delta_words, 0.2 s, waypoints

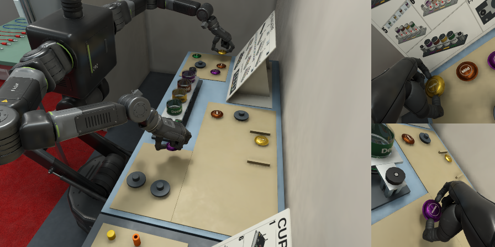R -43 614 601, 0 100 1, 96 0 27, 25, tips 16 20 107, 16 75 107, 7 45 63, -10 42 56, -22 42 52. L 191 619 1304, 0 100 0, -97 0 24, 25, tips 16 -19 107, 16 -75 107, 6 -45 63, -10 -43 56, -22 -41 52. Base. Camera 660, 0 65 76, 100 0 0

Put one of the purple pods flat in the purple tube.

R right 27 up 23 away 44 tipnear 1 cw 2 close 15t500506499i501494498m500499500r500500500l501499501 L down 1 close 15t500494499i501506498m500500500r500500500l500500500 B500500500
